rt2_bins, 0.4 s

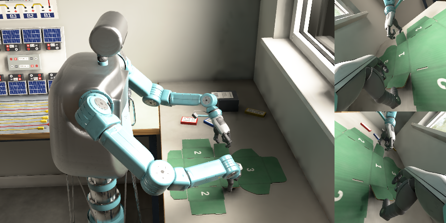R 560 -117 842, 8 13 -99, 44 88 15, 32, tips 15 14 108, 16 78 107, 6 43 74. L 542 157 842, 9 -12 -99, -55 82 -15, 31, tips 15 -14 107, 16 -78 107, 6 -44 74. Base. Camera 349 -1428 1898, -3 88 -48, 100 3 -2

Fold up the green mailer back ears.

0 129 161 143 127 129 92 186 128 129 128 128 128 128 128 128 128 134 96 142 128 127 164 186 129 127 127 128 128 128 128 128 128 128 128 128
